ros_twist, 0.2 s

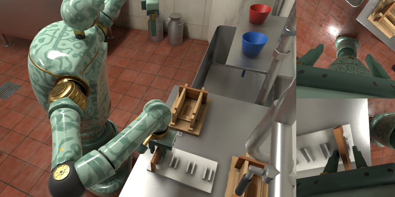R 406 -346 51, 0 -1 -100, -93 37 -1, 36. L 396 111 299, 0 0 -100, 0 -100 0, 110. Base. Camera 419 -761 758, -6 69 -72, 100 2 -6

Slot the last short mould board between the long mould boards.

right_twist: {linear: {x: 0.002, y: -0.001, z: 0.000}, angular: {x: 0.00, y: 0.00, z: 0.00}}
right_gripper: {position: 0.000}
left_twist: {linear: {x: 0.000, y: 0.000, z: 0.000}, angular: {x: 0.00, y: 0.00, z: 0.00}}
left_gripper: {position: 0.110}
cmd_vel: {linear: {x: 0.000, y: 0.000}, angular: {z: 0.00}}
